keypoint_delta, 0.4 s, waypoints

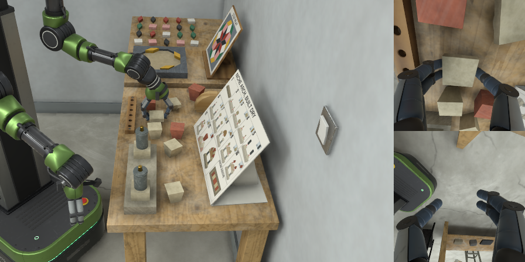R -323 1037 864, -6 99 -9, 38 -6 -92, 65, tips 0 -42 145, 12 40 146, -12 40 146. L -97 982 1331, 0 100 0, 99 0 12, 53, tips 0 35 145, 12 -35 146, -12 -35 146. Base. Camera 1772, 4 62 78, 100 -7 0

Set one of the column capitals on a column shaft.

R500500500498500504501500496t500500500i500500500m500500500 L501459489482500505511499508t500484497i500513498m500513498 B500500500
